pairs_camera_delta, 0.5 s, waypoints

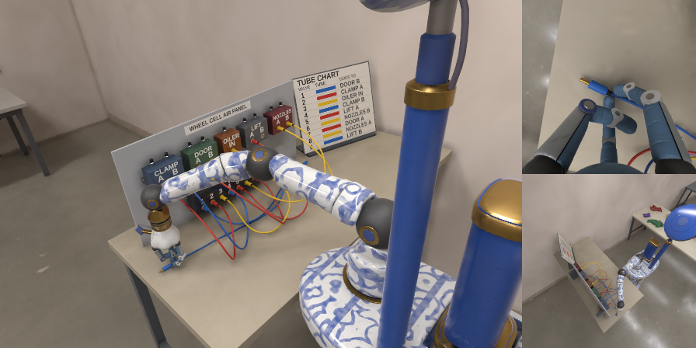R -280 281 1142, 8 86 51, 75 -39 53, 19, tips 0 28 103, 14 8 146, -7 4 142. Base. Camera 814, -9 -85 -51

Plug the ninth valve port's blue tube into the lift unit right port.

position x=+0 y=+1 z=+0 rotation rx=-0.1 ry=+0.0 rz=+0.0 grip=-7 thumb thumb_x=+0 thumb_y=+0 thumb_z=+0 index index_x=-15 index_y=-10 index_z=-11 middle middle_x=+20 middle_y=-7 middle_z=-13 | base forward=+0 left=+0 turn_left=+0.0
